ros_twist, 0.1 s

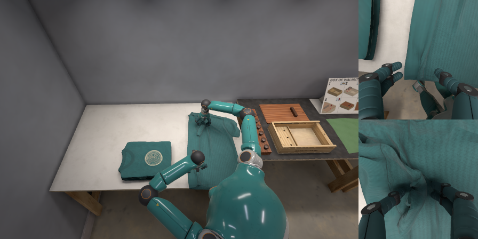R 505 -525 24, 0 0 -100, -83 -55 0, 51, tips 0 -35 145, 12 34 147, -12 34 147. L 327 -104 135, 10 -18 -98, -75 -66 5, 66, tips 0 43 146, 12 -41 147, -12 -40 146. Base. Camera 117 369 1201, 37 -53 -76, -82 -57 -1

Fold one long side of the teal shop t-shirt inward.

right_twist: {linear: {x: 0.000, y: 0.000, z: -0.003}, angular: {x: 0.00, y: 0.00, z: 0.00}}
right_gripper: {position: 0.052}
right_thumb: {thumb_x: 0.000, thumb_y: 0.000, thumb_z: 0.000}
right_index: {index_x: 0.000, index_y: 0.000, index_z: 0.000}
right_middle: {middle_x: 0.000, middle_y: 0.000, middle_z: 0.000}
left_twist: {linear: {x: 0.000, y: 0.000, z: 0.000}, angular: {x: 0.00, y: 0.00, z: 0.00}}
left_gripper: {position: 0.066}
left_thumb: {thumb_x: 0.000, thumb_y: 0.000, thumb_z: 0.000}
left_index: {index_x: 0.000, index_y: 0.000, index_z: 0.000}
left_middle: {middle_x: 0.000, middle_y: 0.000, middle_z: 0.000}
cmd_vel: {linear: {x: 0.000, y: 0.000}, angular: {z: 0.00}}
